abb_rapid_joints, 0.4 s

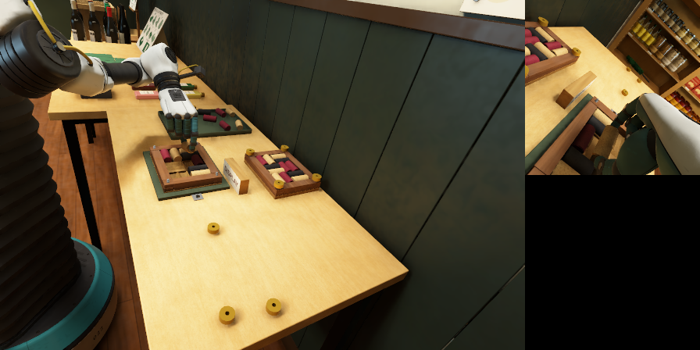R joints -17 35 99 -2 -115 130, 187 -530 76, -12 -15 -98, -63 -75 19, 28, tips 17 17 124, 14 75 125, 7 45 62, -10 43 56, -22 42 51. Torso joints 442. Base. Camera -428 -832 430, 84 12 -53, 24 -96 15
MoveAbsJ [-16.6,34.9,99.1,-1.7,-114.6,130.3], vmax, fine, tool0;
g_MoveTo 27.7;
Set_thumb [16.9,17.3,124.3];
Set_index [13.8,74.6,125.2];
Set_middle [6.6,45.3,62.4];
Set_ring [-10.4,42.6,55.7];
Set_little [-22.0,41.9,50.9];
Set_torso [442.5];
Set_base [0.0,0.0,0.0];

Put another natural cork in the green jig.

MoveAbsJ [-16.6,35.2,98.5,-1.2,-114.1,130.3], vmax, fine, tool0;
g_MoveTo 12.5;
Set_thumb [17.0,38.2,120.3];
Set_index [16.9,53.9,120.5];
Set_middle [6.7,44.6,63.2];
Set_ring [-10.7,42.8,55.4];
Set_little [-21.6,41.8,50.8];
Set_base [0.9,23.1,-8.3];
